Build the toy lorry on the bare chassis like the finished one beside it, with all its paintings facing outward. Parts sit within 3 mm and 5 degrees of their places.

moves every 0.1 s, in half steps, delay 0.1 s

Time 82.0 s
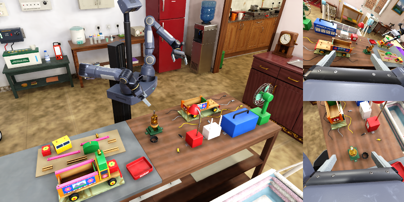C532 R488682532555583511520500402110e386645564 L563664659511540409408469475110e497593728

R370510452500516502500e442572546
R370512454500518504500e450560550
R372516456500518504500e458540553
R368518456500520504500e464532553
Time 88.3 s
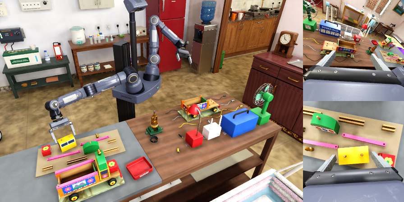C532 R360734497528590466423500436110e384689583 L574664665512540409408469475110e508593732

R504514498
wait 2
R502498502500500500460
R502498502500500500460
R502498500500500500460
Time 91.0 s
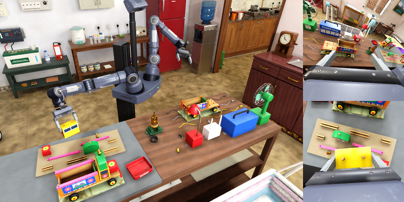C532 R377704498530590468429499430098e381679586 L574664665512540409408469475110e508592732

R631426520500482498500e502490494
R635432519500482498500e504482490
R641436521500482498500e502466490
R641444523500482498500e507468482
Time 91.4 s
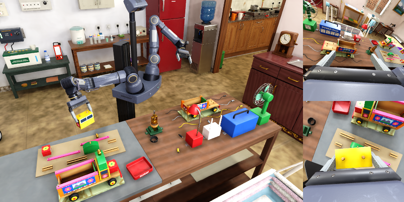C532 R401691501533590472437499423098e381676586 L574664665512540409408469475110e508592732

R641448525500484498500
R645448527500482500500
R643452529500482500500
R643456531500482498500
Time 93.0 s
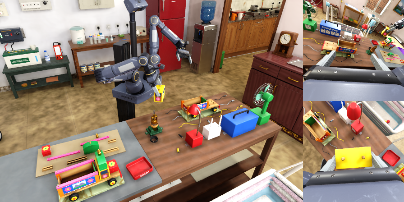C532 R522663534542590493483500401098e429640547 L574664665512540409408469475110e508593732

R634490567500482498500
R632494570500482498500
R632498572500482498500e632492488
R633502576500484498500e636502495
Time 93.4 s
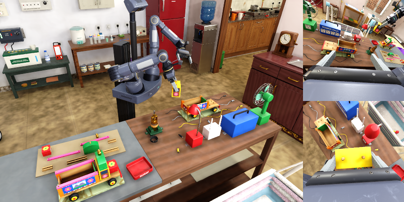C532 R547662546543590498494500400098e448636544 L575664665512540409408469475110e508593732

R631508578500484498500
R625514580500482498500
R625520584500482498500
R619526584500484498500
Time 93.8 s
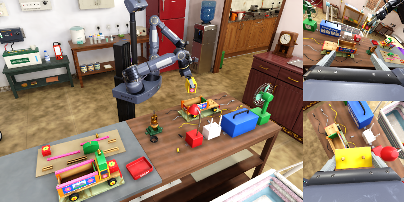C532 R577665565543590504509501400098e483637546 L575664665512540409408469475110e507593732

R617532584500484498500e623530542
R615544588500482498500e622538548
R609556590500482498500e616542556
R599566587498484498500
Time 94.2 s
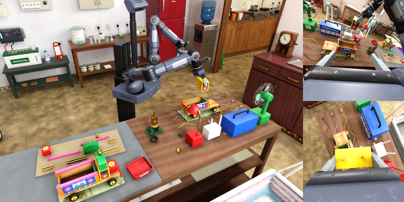C532 R598671580542590509519501402098e502641553 L575664665512540409408469475110e507593732

R591580585500482498500
R575596578500482498500
R560610570500484498500
R538616555500486500500
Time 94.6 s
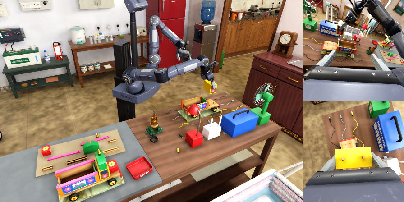C532 R619691600541590515533501405098e523654567 L575664665512540409408469475110e507593732

R519612539500486500500
R503600526500490498500
R494580514500494498500
R490552506
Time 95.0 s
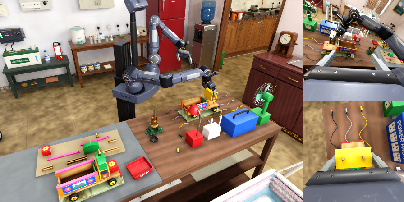C532 R623711608540590518540500408098e527663569 L575664665511540409408469475110e507593732

R492536502
R494516502
hold
hold
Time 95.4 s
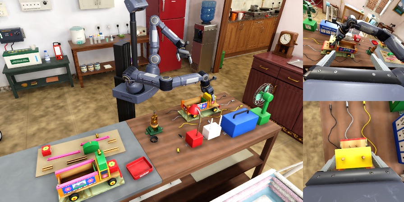C532 R622720609540590518541500409098e526667568 L575664665511540409408469475110e507593732

R498496498
hold
R494498496
R490498494e492508490
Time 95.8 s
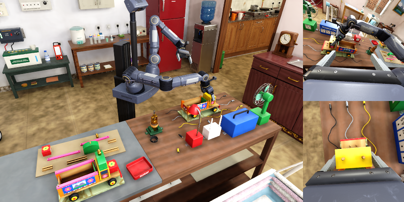C532 R622720609540590518541500409098e526667568 L575664665511540409408469475110e508593732

R488498492
R490502496
R494506500
R498510500
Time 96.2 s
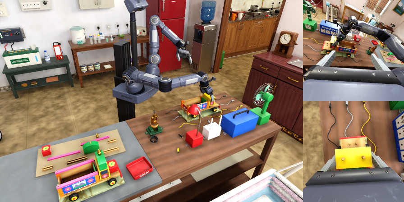C532 R620721608540590518541500409098e525669566 L575664665511540409408469475110e508593732

R498510500
R498508500
R498508500
R498506498
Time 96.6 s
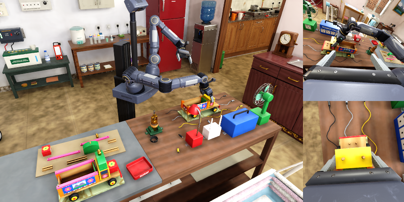C532 R620723608540590518541500409098e525670566 L575664665511540409408469475110e508593732

R498504498
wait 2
R498500500500500500510
R498500500500500500509
hold
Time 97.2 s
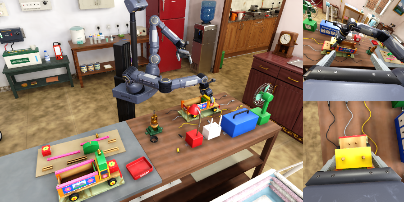C532 R620724608540590518541500409098e525670566 L575664665511540409408469475110e508593732

hold
R498498500
hold
R496494500
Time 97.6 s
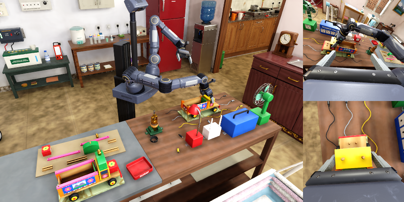C532 R620724608540590518541500409107e525670566 L575664665511540409408469475110e508593732

R496488498
R494480498
R490468496
R488456496
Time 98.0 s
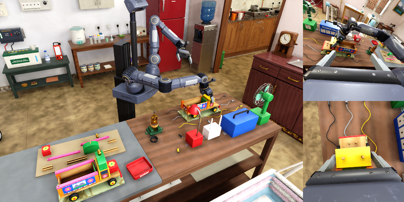C532 R620722607540590518541500409107e524668565 L575664665511540409408469475110e508593732

R486446494
R486444494
R486450494
R490464498
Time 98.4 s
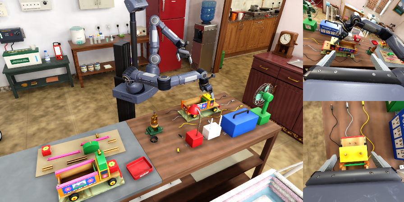C532 R617711606540590518541500409107e522662563 L575664665511540409408469475110e508593732

R494482498
hold
hold
R498498502
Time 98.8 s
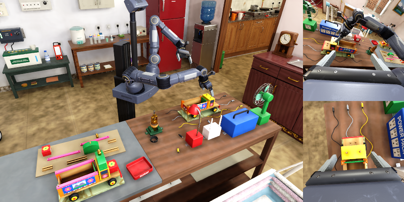C532 R616708606540590518541500409107e522661563 L575664665511540409408469475110e508593732

hold
hold
R494498500
hold
hold
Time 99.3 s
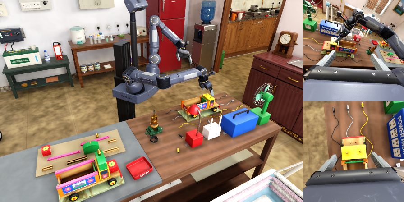C532 R616708606540590518541500409107e522661563 L575664665511540409408469475110e508593732

hold
R490472488500506498460
R481446477500512498460
R473428465500526498460
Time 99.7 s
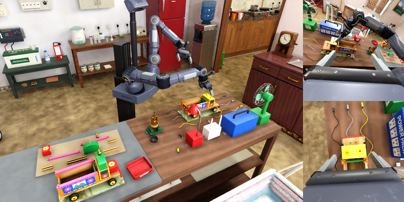C532 R616706605540590517539500408107e521660562 L575664665511540409408469475110e508593732

R469426457502540498500e465452481
R458422449502550496460e459446479
R450422448500554496460e449442480
R442424442500556496465
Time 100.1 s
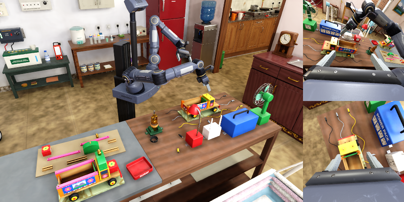C532 R609691597545589507514501401073e513649558 L575664665511540409408469475110e508593732

R436430440500556496500
R432438440500556496500
R428444438498556496500
R424450439498556496500
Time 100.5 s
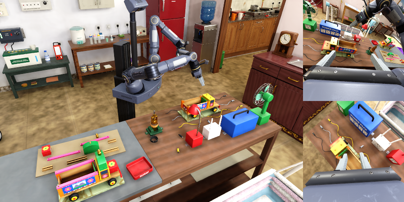C532 R597676585547587488475501403038e500636555 L575664665511540409408469475110e508593732

R420456439498554498500e440454498
R416460439498554498500e440458500
R412464437498556498500e436458504
R408468437498556498500e432458510
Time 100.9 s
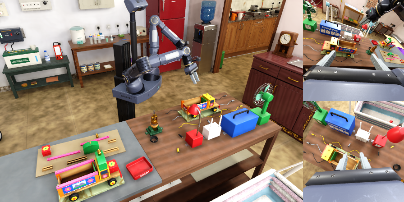C532 R580667571541586469439500421038e487625555 L575664665511540409408469475110e508592732

R404474437496554498500e432460512
R398478435496554498500e430462514
R394480436496556498500e429464518
R390484436496554500500e427466524
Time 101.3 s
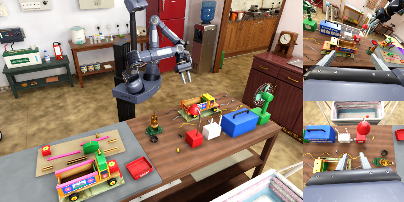C532 R560661558527584453412501452038e471616557 L575664665511540409408469475110e508592732

R382488434496554500500e423466533
R374494430496556500500e417464541
R368498428496556500500e422462553
R359504427496556500500e424460565
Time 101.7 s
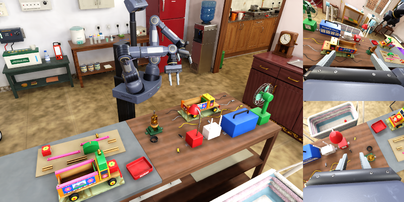C532 R533659542504582444400501494038e451607567 L575664665511540409408469475110e508593732

R353508427496556502500e435454586
R356514431496550502500e474434629
R354518431496548502500
R356522435496546502500e534454609
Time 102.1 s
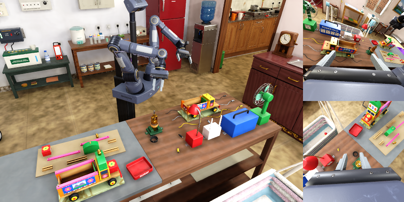C532 R506661528484581444404500528038e442598583 L574664664511540409408469475110e508593732

R354528435496544502500
R354534433498538502500
R352540435498536502500
R354546437498534502500
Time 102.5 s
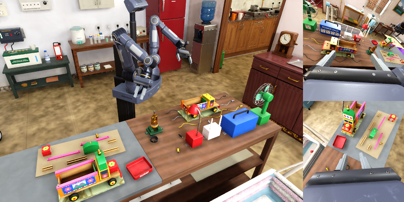C532 R476667514466580450418500557038e448592598 L575664665511540409408469475110e508593732

R354550439498534502500
R356554441498530502500
R360558445498526502500e446540438
R358566447498526502500e436548434
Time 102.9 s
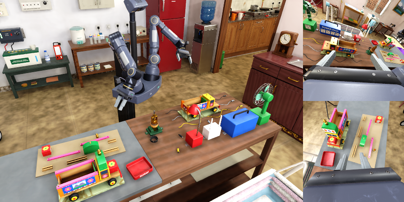C532 R446677501454579459434500575038e442596588 L574664665511540409408469475110e508593732

R360570449498524502500e436556434
R362576451498522502500e438564436
R370578454498520502500
R369586458498518502500
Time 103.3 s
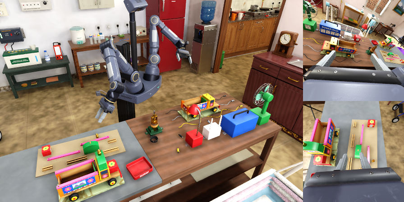C532 R413694489446578468450500586038e426611572 L574664665511540409408469475110e508592732

R371592460498516502500
R377598466500516502500
R383602470500514502500
R393604476500510502500e453602462
